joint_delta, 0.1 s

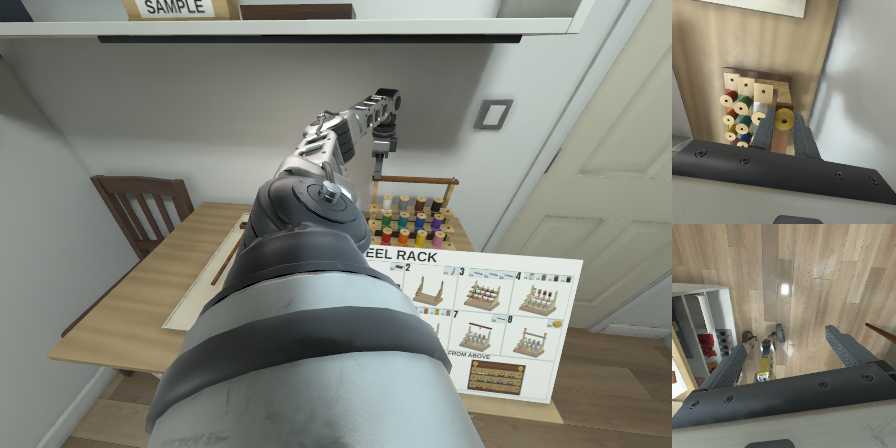R joints 96 71 -91 115 -86 94 -136, 386 -315 264, 0 0 -100, 0 -100 0, 110. L joints 63 79 -46 37 74 -96 113, 308 729 236, 1 0 -100, 37 93 0, 25. Torso joints 485. Base. Head 80 39. Camera 55 84 569, 13 77 -63, 98 -17 0

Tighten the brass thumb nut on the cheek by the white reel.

L506495503489491498233475 B500500500 E499500
